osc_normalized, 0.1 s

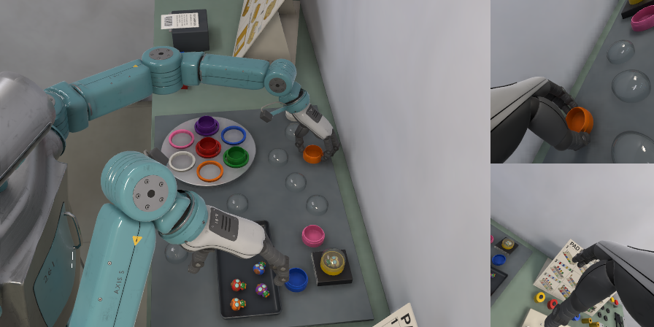R 541 -171 1231, 0 0 -100, 100 0 0, 96, tips 15 -12 123, 21 106 124, 4 106 125. L 689 383 880, 0 1 -100, -94 35 0, 46, tips 15 -15 124, 22 -76 125, 4 -76 125. Base. Camera 581 -563 1896, -5 66 -75, 100 6 0

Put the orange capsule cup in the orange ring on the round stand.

[0.000, 0.000, 0.000, 0.000, 0.000, 0.000, -1.00, 0.000, 0.000, 0.000, 0.000, 0.000, 0.000, 0.000, 0.000, 0.000, -0.013, -0.004, 0.035, 0.000, 0.007, 0.000, 0.38, 0.000, 0.000, 0.000, 0.000, 0.000, 0.000, 0.000, 0.000, 0.000, 0.000, 0.000, 0.000]
